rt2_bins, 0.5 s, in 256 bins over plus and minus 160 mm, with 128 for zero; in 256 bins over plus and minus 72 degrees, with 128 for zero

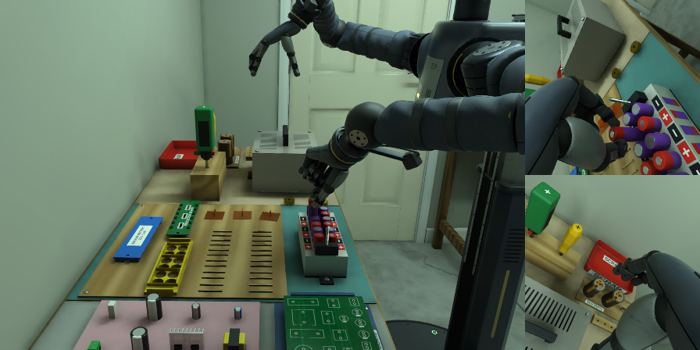R 484 -156 287, 0 0 -100, 100 0 0, 96, tips 15 -12 123, 21 106 124, 4 106 125, -13 107 122, -28 104 102. L 387 261 93, 40 -3 -92, -4 100 -6, 6, tips 15 -32 124, 16 -62 126, 7 -44 67, -10 -42 60, -22 -40 54. Base. Camera 443 1026 430, 6 -93 -35, -100 -6 1

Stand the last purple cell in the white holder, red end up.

0 128 128 128 128 128 128 0 128 128 128 128 128 128 128 128 128 128 128 128 128 128 128 127 128 121 129 126 128 255 128 128 128 128 128 128 128 128 128 128 128 128 128 128 128 128 128 128
